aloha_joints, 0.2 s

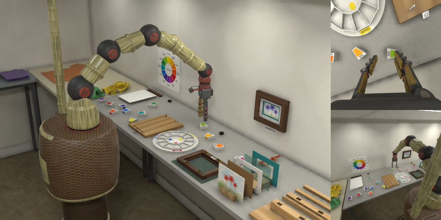R joints -3 43 22 65 0 49 17, 756 33 913, 1 0 -100, 25 97 0, 56. Torso joints 274. Base. Camera -385 -1808 1846, 40 83 -38, 90 -44 0
[-0.045, 0.746, 0.383, 1.134, -0.004, 0.863, 0.301, 0.42, 0.274, 0.000, 0.000, 0.000]

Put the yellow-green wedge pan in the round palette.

[-0.050, 0.746, 0.380, 1.130, -0.004, 0.870, 0.306, 0.42, 0.274, 0.000, 0.000, 0.000]
